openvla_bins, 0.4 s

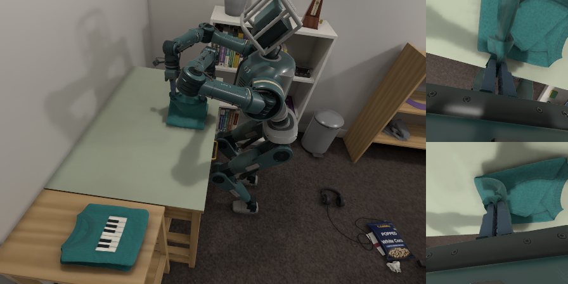R -196 -249 1170, -5 81 58, 10 -57 81, 4. L -49 -225 1168, -18 79 58, 10 -57 81, 7. Base. Camera 826, 9 -70 -71

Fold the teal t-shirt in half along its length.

128 127 161 123 127 128 4 128 127 161 123 127 128 10 128 128 128
